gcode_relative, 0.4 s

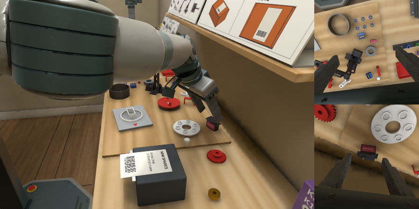R 752 -111 79, 48 23 -85, -43 90 0, 68. L 516 311 261, 0 0 -100, 0 100 0, 128. Camera 522 -689 433, 9 88 -47, 99 -10 0

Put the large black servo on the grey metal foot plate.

T1 G91 G1 X8.7 Y6.7 Z-17.4
